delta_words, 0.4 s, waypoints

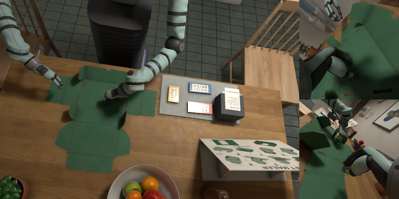R -304 897 388, 28 94 -20, 76 -34 -56, 13, tips 15 28 104, 18 53 105, 3 54 105. L -61 963 349, -1 100 0, 97 1 24, 25, tips 13 -23 103, 17 -59 105, 4 -61 105. Base. Camera 977, 12 93 34, 99 -12 0

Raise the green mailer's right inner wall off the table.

R left 42 down 7 away 3 ccw 9 tipright 1 open 11t498492500i500505500m500504500 L right 2 down 10 away 1 tipright 1 open 6t500504502i500498501m500501501 B500500500
